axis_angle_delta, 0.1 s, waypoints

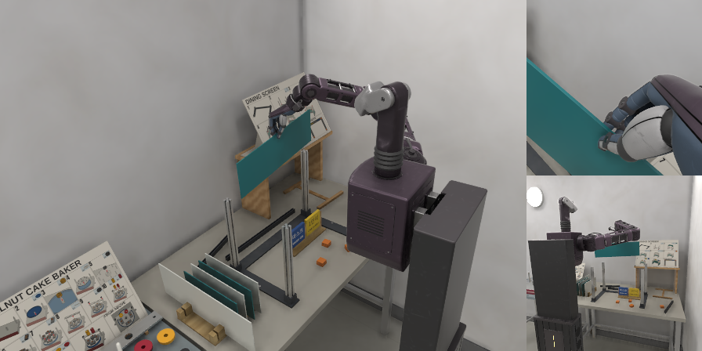R 533 -212 525, 3 13 -99, 98 20 6, 0, tips 13 35 105, 19 46 105, 3 45 105, -11 42 102, -23 42 92. Base. Camera -307 875 1157, 56 -66 -50, -79 -61 -7

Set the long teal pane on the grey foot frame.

position: 0.0 -0.1 0.1; rotation: 0.16 0.77 0.62 0.2; thumb: -0.2 2.9 -1.6; index: -0.3 -2.0 -1.0; middle: 0.1 -0.6 -0.4; ring: 0.1 -0.5 -0.3; little: 0.0 0.0 0.0
base: 0.0 0.5 -3.4
